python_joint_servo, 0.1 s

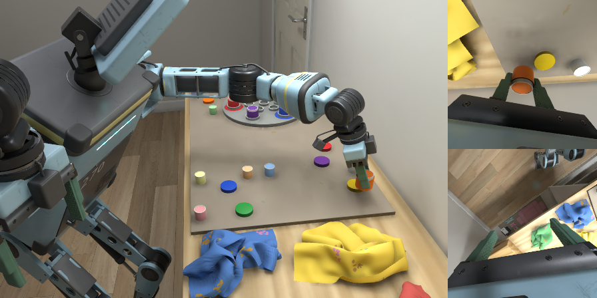R joints 40 119 23 112 130 -104 31, 342 -403 1125, 0 0 -100, 0 100 0, 110. L joints 121 17 -84 47 75 -76 32, 756 191 879, 35 1 -94, 0 100 1, 43. Torso joints 332. Base. Camera 700 -668 1484, -30 79 -53, 95 32 -6
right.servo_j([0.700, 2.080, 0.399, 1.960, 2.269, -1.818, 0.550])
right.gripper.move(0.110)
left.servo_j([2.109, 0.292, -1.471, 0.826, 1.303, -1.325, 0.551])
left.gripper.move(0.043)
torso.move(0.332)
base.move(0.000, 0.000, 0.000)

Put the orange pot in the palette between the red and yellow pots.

right.servo_j([0.700, 2.082, 0.399, 1.960, 2.270, -1.818, 0.550])
left.servo_j([2.118, 0.486, -1.473, 1.110, 1.311, -1.366, 0.636])
left.gripper.move(0.033)
